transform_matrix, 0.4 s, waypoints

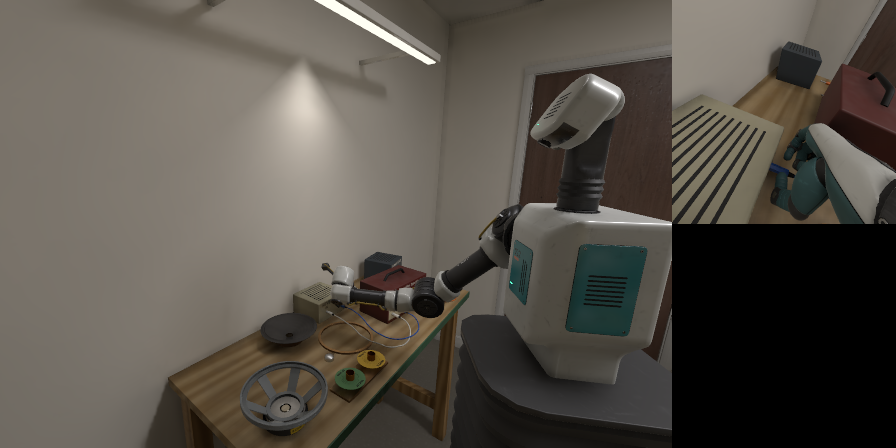R 509 -540 41, 31 -18 -93, -50 -87 0, 9, tips 17 30 106, 18 64 108, 6 43 74, -10 40 66, -21 39 59. Base. Camera 328 620 646, 17 -96 -22, -98 -18 0
matrix: 0.809 -0.498 0.311 0.509 -0.465 -0.867 -0.179 -0.540 0.359 0.000 -0.933 0.041; gripper: 0.009; thumb: 0.017 0.030 0.106; index: 0.018 0.064 0.108; middle: 0.006 0.043 0.074; ring: -0.010 0.040 0.066; little: -0.021 0.039 0.059
base: 0.000 0.000 0.000

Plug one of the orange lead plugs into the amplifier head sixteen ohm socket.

matrix: 0.810 -0.497 0.312 0.483 -0.465 -0.868 -0.178 -0.497 0.359 -0.001 -0.933 0.081; thumb: 0.017 0.029 0.106; ring: -0.010 0.040 0.065
base: 0.000 0.000 0.001
